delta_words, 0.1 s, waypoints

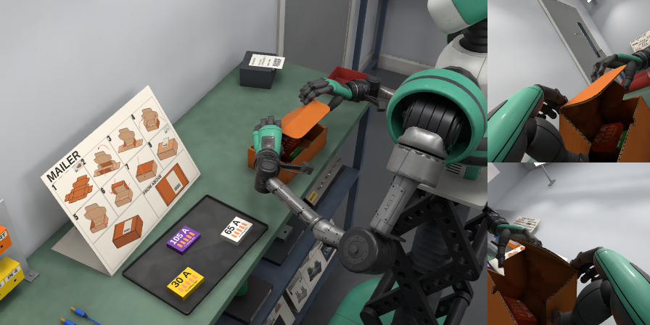R 193 1036 1454, -80 46 -38, -43 -89 -18, 60, tips 15 10 124, 21 85 125, 4 84 125, -13 85 122, -27 87 109. L 85 1035 1299, 13 69 72, 3 72 -69, 71, tips 16 -3 124, 21 -89 125, 4 -88 125, -12 -88 122, -27 -89 109. Base. Camera 2043, 0 65 76, 100 1 0

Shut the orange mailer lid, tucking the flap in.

R left 1 up 1 near 1 tipaway 0 open 1t501499500i500499500m500500500r500500500l500499500 L left 4 up 8 near 12 tipnear 20 ccw 2 tipright 6 close 2t499498500i500500500m500500500r500500500l500499500 B500500500
